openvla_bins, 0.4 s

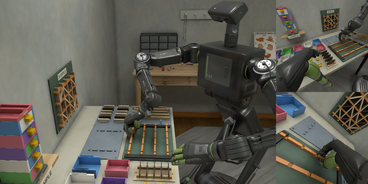R -32 219 1306, -1 92 39, -99 -5 9, 2, tips 15 37 124, 24 54 126, 6 55 125, -9 34 63, -21 39 53. L 192 243 931, -2 58 82, 97 21 -13, 96, tips 15 12 123, 21 -106 124, 4 -106 125, -13 -107 122, -28 -104 102. Base. Camera 731, -2 -92 -38

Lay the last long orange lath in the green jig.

128 129 129 127 128 128 0 126 114 134 130 136 131 128 135 131 128 128 128 128 128 128 128 128 128 128 128 128 255 128 128 128 128 128 128 128 128 128 128 128 128 128 128 128 128 128 128
